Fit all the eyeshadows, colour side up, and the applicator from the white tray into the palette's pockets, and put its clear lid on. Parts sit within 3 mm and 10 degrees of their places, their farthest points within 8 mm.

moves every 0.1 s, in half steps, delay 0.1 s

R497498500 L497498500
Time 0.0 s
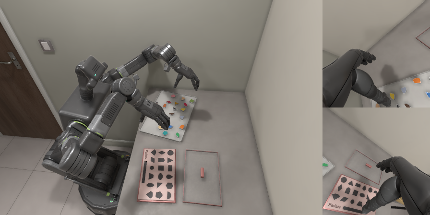C544 R484669410500600500598500481096t515488623i521606624m504606625r487607622l472604602e423648350 L525680483500600500402500519096t515512623i521394624m504394625r487393622l472396602e475668553

R497494500 L497492500
R494482500e510498501 L496482501e504500493
R493468502e513492501 L494468500500500497500e505496489
R493456502500500497500e509478503 L494456500e501484487
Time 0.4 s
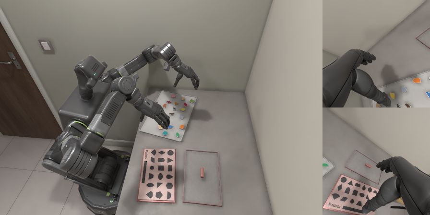C544 R484666410500600500598500481096t515488623i521606624m504606625r487607622l472604602e423648350 L525678483500600500402500519096t515512623i521394624m504394625r487393622l472396602e475668553

R494450500e506470506 L494448500e497472486
R497440500e503462508 L496438501e497464483
R499442501e503462511 L497442500e497464483
R500452500e500466508 L500452500e497468486
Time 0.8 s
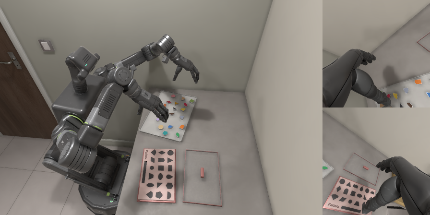C544 R483657410501600500598499481096t515488623i521606624m504606625r487607622l472604602e424642352 L524668483501600500402501519096t515512623i521394624m504394625r487393622l472396602e475663550

R500464500e499470504 L500464500e496472490
R497462500e499468504 L500462500e494470492
R497460500e499466504 L497460500e493468493
R497458500e499464504 L497456500e494466492
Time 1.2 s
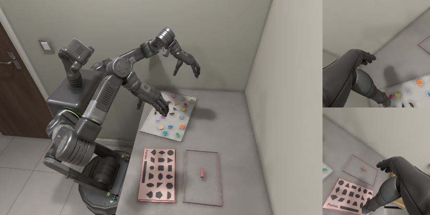C544 R483647410501600500598499481096t515488623i521606624m504606625r487607622l472604602e424635353 L524658483501600500402501519096t515512623i521394624m504394625r487393622l472396602e474656547

R500458500e499462504 L497458500e496466490
R500452500e497458506 L499452499e496462490
R500454500e497460506 L500456500e496464490
R497460500e499466504 L500460500e497468492
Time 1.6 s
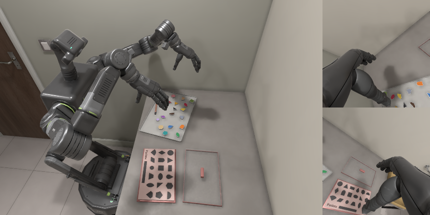C544 R484639410501600500598499481096t515488623i521606624m504606625r487607622l472604602e424627354 L524651483501600500402501519096t515512623i521394624m504394625r487393622l472396602e473649546

R497464500e500468503 L500464500e497472492
R500462500e500466503 L499462499e498470490
R500460500500500500500e501464504 L497460500e498470490
R500460500e504466504 L499460501499500501500e500472489
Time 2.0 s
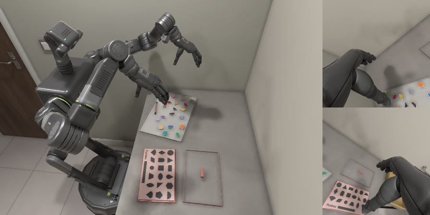C544 R484631410501600500598499481096t515488623i521606624m504606625r487607622l472604602e423620354 L525642483501600500402501519096t515512623i521394624m504394625r487393622l472396602e472642544

R500464500e504468501 L500464500e500474489
R500474500500500500500e503474500 L500474500e503484489
R497488500e504490499 Le503498489
R497496500
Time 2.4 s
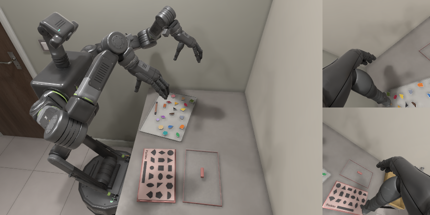C544 R484625410500600500598500481096t515488623i521606624m504606625r487607622l472604602e424613355 L525636483500600499402500519096t515512623i521394624m504394625r487393622l472396602e472637542

hold
R497494500500500500500
R496494501
hold
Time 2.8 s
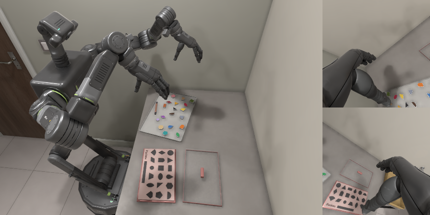C544 R484625410500600500598500481096t515488623i521606624m504606625r487607622l472604602e424614355 L525636483500600499402500519096t515512623i521394624m504394625r487393622l472396602e473638541

B500499500
B502491500
B504479500
L498496490503500500500 B507466500
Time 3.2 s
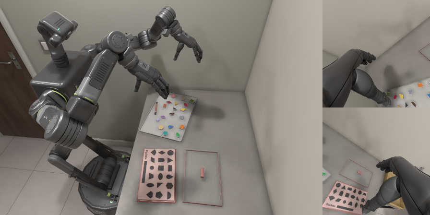C544 R484624409500600499598500481096t515488623i521606624m504606625r487607622l472604602e424613353 L525636482500600499402500519096t515512623i521394624m504394625r487393622l472396602e473638540

B509456500
B510448500
B511444500
B512443500
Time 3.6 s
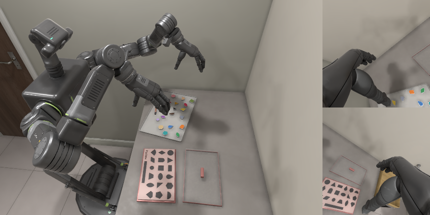C544 R485625386500600500598500481096t515488623i521606624m504606625r487607622l472604602e424614335 L525636459500600500402500519096t515512623i521394624m504394625r487393622l472396602e473637521

B511447500
B509454500
B507462500
B505473500
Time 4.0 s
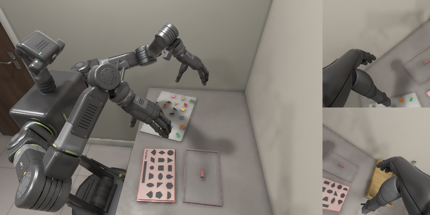C544 R485625363500600501598500481096t515488623i521606624m504606625r487607622l472604602e425613311 L525636436500600501402500519096t515512623i521394624m504394625r487393622l472396602e473638498

B503485500
hold
hold
hold
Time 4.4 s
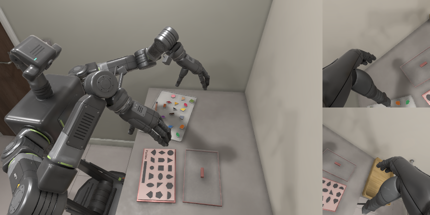C544 R484625358500600500598500481096t515488623i521606624m504606625r487607622l472604602e425613304 L525636431500600501402500519096t515512623i521394624m504394625r487393622l472396602e473638490

hold
hold
hold
hold
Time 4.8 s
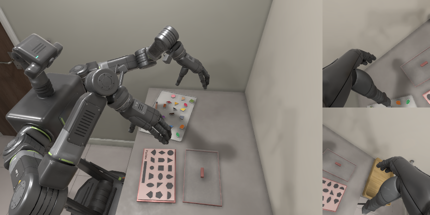C544 R485625359500600500598500481096t515488623i521606624m504606625r487607622l472604602e425613304 L525636432500600500402500519096t515512623i521394624m504394625r487393622l472396602e473638490

hold
hold
hold
Lr500502500
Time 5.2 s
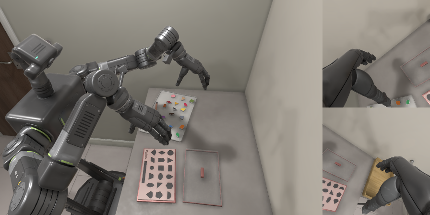C544 R485625359500600500598500481096t515488623i521606624m504606625r487607622l472604602e425613304 L525636432500600500402500519096t515512623i521394624m504394625r487393622l472396602e473638490

Li501500500m501500500r500520501l501508504
Li502500500r501552487l503537506
Lm502500500r502563458l507561486
Li502500500r502544447l506555457
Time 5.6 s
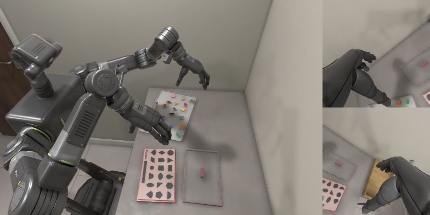C544 R485625359500600500598500481096t515488623i521606624m504606625r487607622l472604602e425613304 L525636432500600500402500519096t515512623i522395624m505394625r488430617l473419609e473638490

Lr502516459l505528452
R497498500 Lr501502485l501504471
Ll500499491
R494498497 Lt500498501i500506501m500503500r500500497l500500497
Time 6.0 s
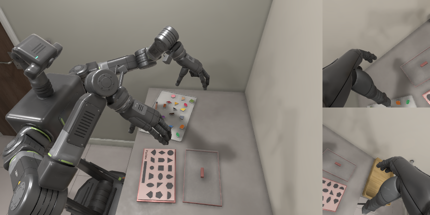C544 R485624359500600500598500481096t515488623i521606624m504606625r487607622l472604602e425613304 L525636432500600500402500519096t515512623i524395624m506394625r490461569l479461562e473638490

R484498488e481494488 Lt500492501i500511501m500508500
R470498471e463492472 Lt500489501i500514501m500512500r500499497l500500499
R452498454e450500460 Lt500488501i500512500m500512500
R439498442 Lt500488500i500511500m500512500
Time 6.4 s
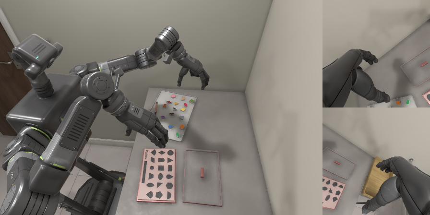C544 R481625355500600500598500481096t515488623i521606624m504606625r487607622l472604602e421613301 L526636432500600500402500519083t515503624i524407626m506403625r490460566l479461559e473638490

R429498432 Lt500488500i500511500m500512500
R425496425 Lt500488500i500511500m500512500
R422496422 Lt500488500i500510500m500512500
R422498425 Lt500490500i500505500m500505500
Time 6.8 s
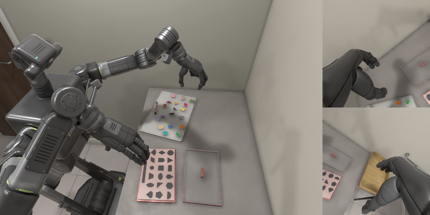C544 R467625341500600500598500481096t515488623i521606624m504606625r487607622l472604602e408617290 L525636432500600500402500519055t515489624i524421626m506418625r490460566l479461560e473638490

R422498425 Lt500497500i500503500m500505500
R424498427 Lt500497500m500503500
R428498431 Li500503500
R435498438 Lt500490499i499506499m500505499r500500498l500500498
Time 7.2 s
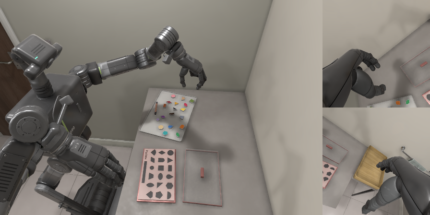C544 R452625325501600500598499481096t515488623i521606624m504606625r487607622l472604602e392624282 L525636432500600500402500519043t515483625i524425626m506425625r490460566l479461560e473638490

R447498449 Lt500498500i500501500m500501500r500500499l501500500
R460498464 Lt500501500i500498500l500500501
R477496483 Lr500500501l500500501
R491496497
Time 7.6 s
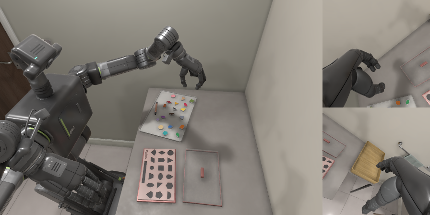C544 R442625315500600500598500481096t515488623i521606624m504606625r487607622l472604602e380630278 L525636432500600500402500519038t515479624i524427625m506426625r490460565l479461560e473638490

hold
hold
hold
hold
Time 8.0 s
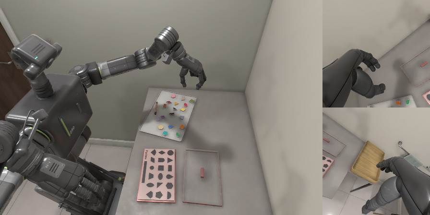C544 R442624315500600500598500481096t515488623i521606624m504606625r487607622l472604602e380630278 L525636432500600500402500519040t515481624i524426625m506426625r490460566l479461560e473638490

hold
R497496503 L497496503
R497496506 L496496504
hold
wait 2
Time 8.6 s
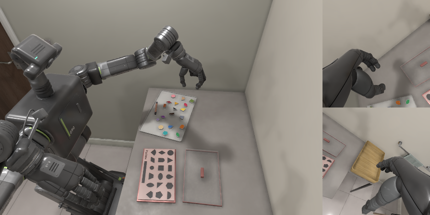C544 R441624315500600500598500481096t515488623i521606624m504606625r487607622l472604602e380630278 L525636432500600500402500519040t515481624i524426625m506426625r490460566l479461560e473638490

hold
L500502503
L500510503
L499520504499502501500
L499530507497504503500e501532504
L500542508497504503500e500544508
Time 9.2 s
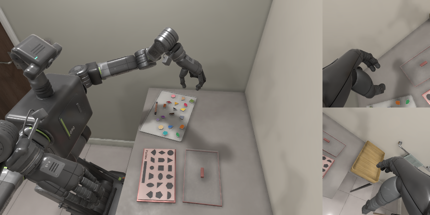C544 R441624315500600500598500481096t515488623i521606624m504606625r487607622l472604602e380630278 L525638432500600500402500519040t515481624i524426625m506426625r490460566l479461560e473639491

Re494496500 L497554509494504503500e499554513
R499498501 L497564511494504503500e495560517
L492570514494504503500e490568519
L489576517494504503500e486574520
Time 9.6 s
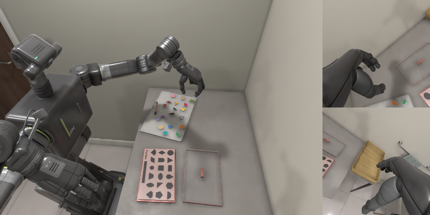C544 R441624315500600500598500481096t515488623i521606624m504606625r487607622l472604602e379630278 L525649433497600497403498522040t515481624i524426625m506426625r490460566l479461560e472650493

L486582520494502503500e479580524
L484586526494502503500e474584525
L478586532494500503500e465584528
L472588534494500503500e457584531
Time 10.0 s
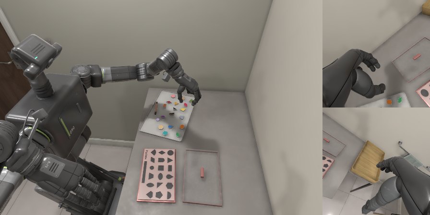C544 R441624315500600500598500481096t515488623i521606624m504606625r487607622l472604602e379630278 L522665437495600493403497524040t515481624i524426625m506426625r490460566l479461560e468666498

L467586537e450582532
L461586540497498500500e444578535
L458580543e438572535
L456576546500496500500e434564537
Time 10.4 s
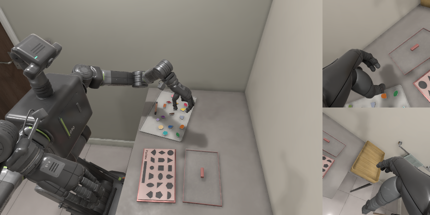C544 R441624315500600500598500481096t515488623i521606624m504606625r487607622l472604602e379630278 L516683444495599490403497524040t515481624i524426625m506426625r490460566l479461560e458683505

L453568546e430556535
L450562546503496500500e429548537
L449554545504496499500e429540534
L450546543506496497500e431532531
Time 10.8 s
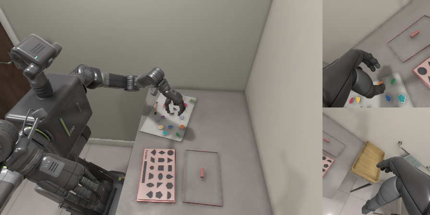C544 R441624315500600500598500481096t515488623i521606624m504606625r487607622l472604602e379630278 L508697452495599490402497522040t515481624i524426625m506426625r490460566l479461560e444695512

L453540541506498497500e434526531
L455532535507498498500e441518529
L457528531507498498500e445512525
L462522528507498498500e451508522
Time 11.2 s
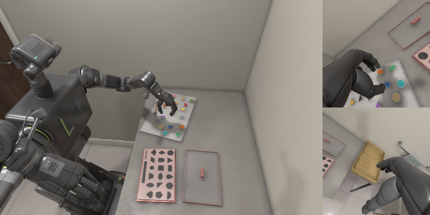C544 R441624315500600500598500481096t515488623i521606624m504606625r487607622l472604602e379630278 L497707461498600494402499519040t515481624i524426625m506426625r490460566l479461560e430700519

L468518525506500497500e458506518
L474512519506500497500e466502515
L480508515504500499500e475500512
R501498501 L486504509503500500500
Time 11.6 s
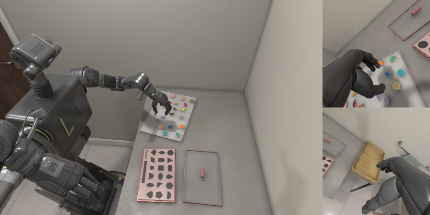C544 R441624315500600500598500481096t515488623i521606624m504606625r487607622l472604602e379630278 L490711466500600498402500519040t515481624i524426625m506426625r490460566l479461560e421702523

L492502506
hold
hold
hold
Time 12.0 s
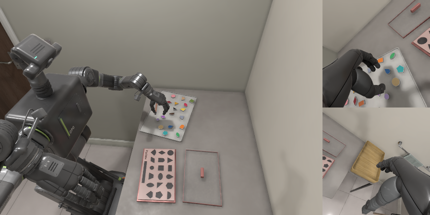C544 R441624315500600500598500481096t515488623i521606624m504606625r487607622l472604602e379630278 L487711468500600500402500519040t515481624i524426625m506426625r490460566l479461560e418702524

hold
L503500500
L504502499
hold
L503500500
hold
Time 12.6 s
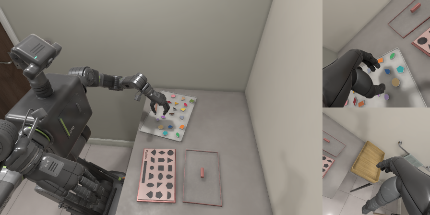C544 R441624316500600500598500481096t515488623i521606624m504606625r487607622l472604602e379630278 L488712467500600500402500519040t515481624i524426625m506426625r490460566l479461560e419702524

hold
hold
L500518500500498500500
L500538500500494500500
L500552500500490500500
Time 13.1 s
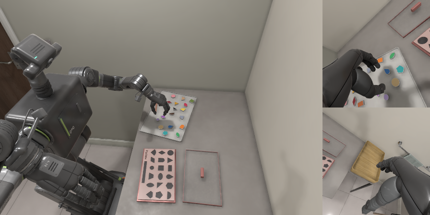C544 R441624315500600500598500481096t515488623i521606624m504606625r487607622l472604602e379630278 L488714467500600500402500518040t515481624i524426625m506426625r490460566l479461560e418702524

L501554501501486499500
L501556501500484500500
L500552500500486500500
L500546500500488500500
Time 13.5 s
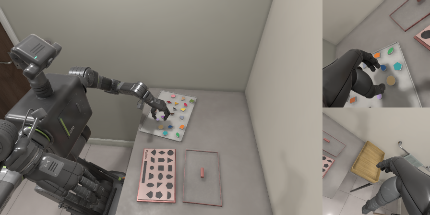C544 R441624315500600500598500481096t515488623i521606624m504606625r487607622l472604602e379630278 L488725467500600500400500508040t515481624i524426625m506426625r490460566l479461560e412706521

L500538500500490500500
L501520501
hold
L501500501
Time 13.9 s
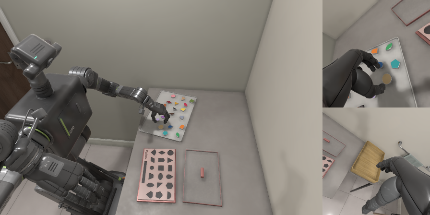C544 R441624315500600500598500481096t515488623i521606624m504606625r487607622l472604602e379630278 L488732467500600500400500503040t515481624i524426625m506426625r490460566l479461560e409709519

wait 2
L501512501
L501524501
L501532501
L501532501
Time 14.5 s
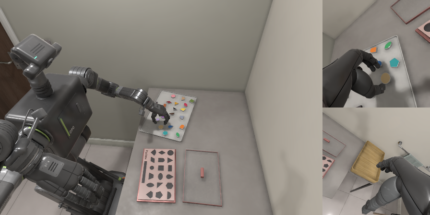C544 R441624315500600500598500481096t515488623i521606624m504606625r487607622l472604602e379630278 L488734467500600500400500503040t515481624i524426625m506426625r490460566l479461560e408710519

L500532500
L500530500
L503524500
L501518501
